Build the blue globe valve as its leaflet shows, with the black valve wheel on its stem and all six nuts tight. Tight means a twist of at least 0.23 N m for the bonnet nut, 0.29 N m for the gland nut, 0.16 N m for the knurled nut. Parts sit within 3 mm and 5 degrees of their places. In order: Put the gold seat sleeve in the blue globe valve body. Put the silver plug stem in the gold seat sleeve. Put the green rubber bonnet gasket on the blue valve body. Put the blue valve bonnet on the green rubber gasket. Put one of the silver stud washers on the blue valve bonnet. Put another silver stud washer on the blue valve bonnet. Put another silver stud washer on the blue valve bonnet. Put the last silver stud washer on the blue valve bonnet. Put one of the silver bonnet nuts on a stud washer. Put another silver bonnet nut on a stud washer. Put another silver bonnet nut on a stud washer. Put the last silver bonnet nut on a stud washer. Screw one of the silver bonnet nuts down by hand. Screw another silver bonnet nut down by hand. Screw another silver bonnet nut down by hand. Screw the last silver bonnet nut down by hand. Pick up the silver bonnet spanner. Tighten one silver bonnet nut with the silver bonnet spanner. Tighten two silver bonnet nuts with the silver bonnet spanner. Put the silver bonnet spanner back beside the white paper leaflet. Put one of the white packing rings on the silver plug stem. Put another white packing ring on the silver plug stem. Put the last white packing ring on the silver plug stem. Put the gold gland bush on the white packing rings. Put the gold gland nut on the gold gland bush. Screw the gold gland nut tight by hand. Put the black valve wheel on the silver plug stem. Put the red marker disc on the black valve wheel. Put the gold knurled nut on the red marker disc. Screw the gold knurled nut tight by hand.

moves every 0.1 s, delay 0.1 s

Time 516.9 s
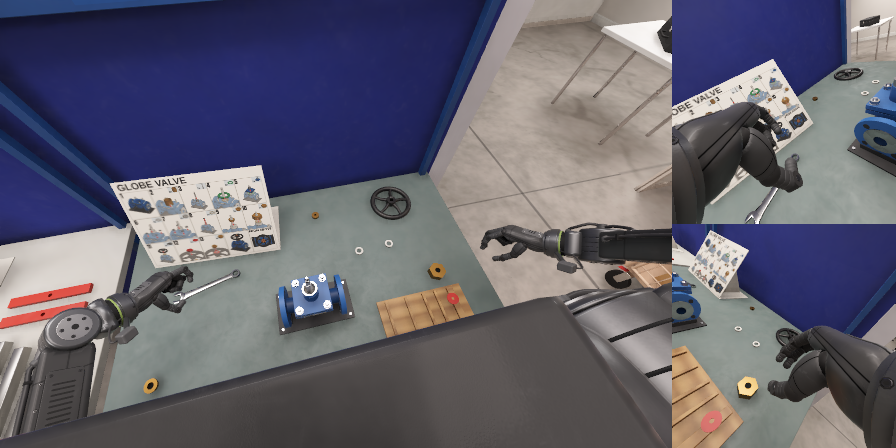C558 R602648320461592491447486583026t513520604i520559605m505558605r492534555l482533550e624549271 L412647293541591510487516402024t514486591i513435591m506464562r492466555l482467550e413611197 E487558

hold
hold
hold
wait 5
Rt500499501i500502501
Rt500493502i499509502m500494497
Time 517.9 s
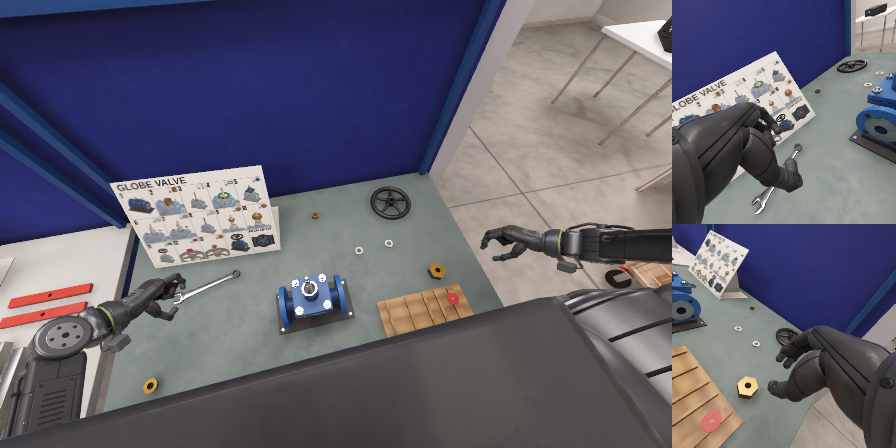C558 R602648320461592491447486583026t513520604i520559605m505558605r492534555l482533550e624549270 L409648290539592509488514402024t514486591i513435591m506464562r492466555l482467550e413610195 E487558

Rt500483501i497519501m499484483
Rt500475499i495524499m500479467
Rt500477497i495520497m501487466
Ri495511497m501496480
Rm500499492
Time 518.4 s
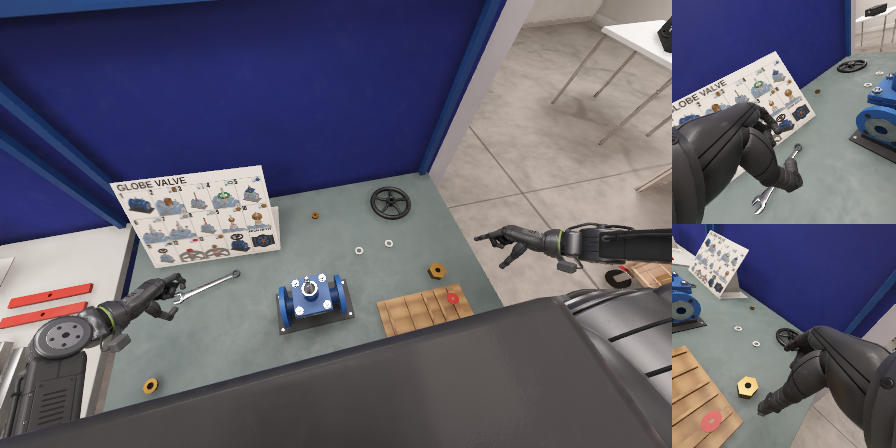C558 R602648320461592491447486583056t512493604i515587605m505537569r492534555l482533550e624549270 L409648290539592509488514402024t514486591i513435591m506464562r492466555l482467550e413610195 E487558

Ri499501499m500500496
hold
R492502501500501500500t500509500i500495501
R479506505499504499500t501513496i500490498m500500499
R464512510498507499500t500515490i500485491
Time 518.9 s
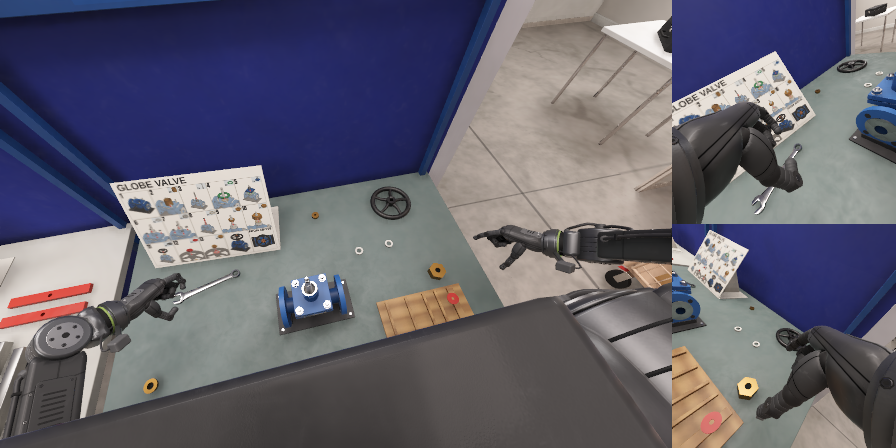C558 R601649321461592491447486584054t512495604i513585604m505537563r492534555l482533550e624549270 L409648290539592509488514402024t514486591i513435591m506464562r492466555l482467550e413610195 E487558

R451516515497510499500t500512488i500486487
R443520517496511499500t500511491i500490490
R440520518496512498500t500505497i500499499
R439520519497512498500t500506499i501496500m500500499
R439520520497513498500t500503499i500498499m501500500
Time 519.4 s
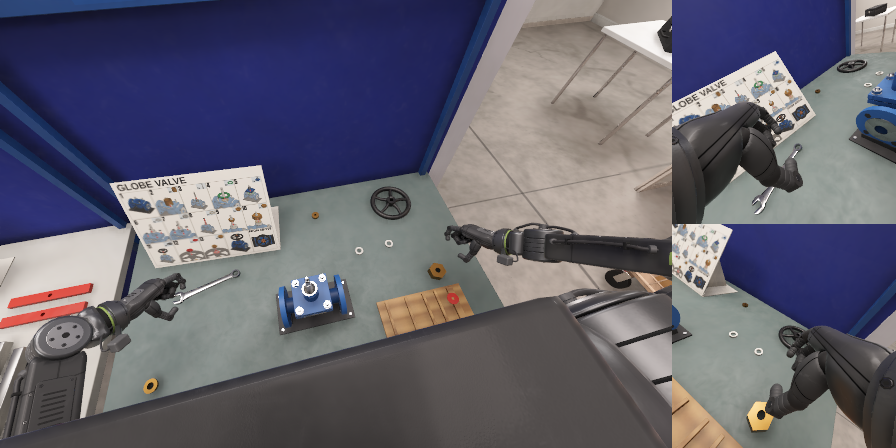C558 R579657327462592491460493591028t513512591i513568593m505537562r492534555l482533550e623559269 L409648290539592509488514402024t514486591i513435591m506464562r492466555l482467550e413610195 E487558

R438520521497512498500i500499498m500500501
R437519521497512498500i500498499m500500501
R437519520498510498500t500504499i501492498m500500499
R439520519t501511497i502485495m500500497r500500498l501501498
R440522518t501500500i500498500m500500499r500500501l501500500
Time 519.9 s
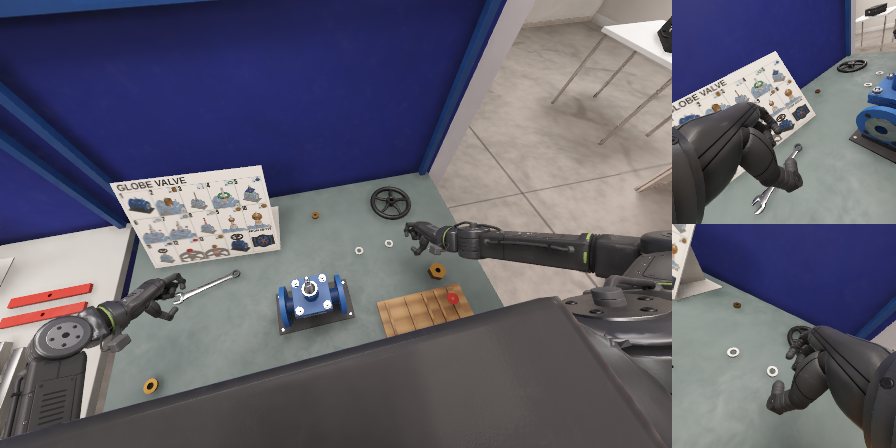C558 R552666337463592493477498597018t513518590i514560591m505537562r492534555l482533550e616575278 L409648290539592509488514402024t514486591i513435591m506464562r492466555l482467550e413610194 E487558

R442526518t500496501i499506502m500500501l500500501
R448530516
R457535512
R469535508
R482532504500501500500
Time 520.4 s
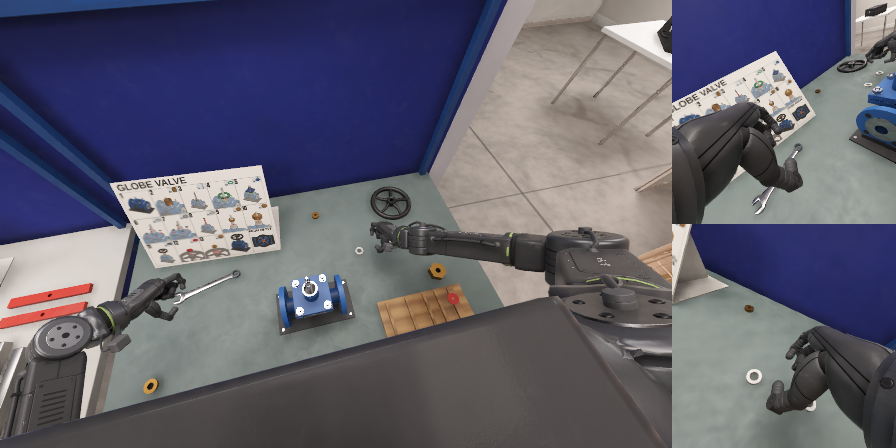C558 R529679344463593493477498597021t513516590i513563591m505537562r492534556l482533550e600592288 L409648290539592509488514402024t514486591i513435591m506464562r492466555l482467550e413610194 E487558

R492524501
R498515500
R500507500
R501503499
hold
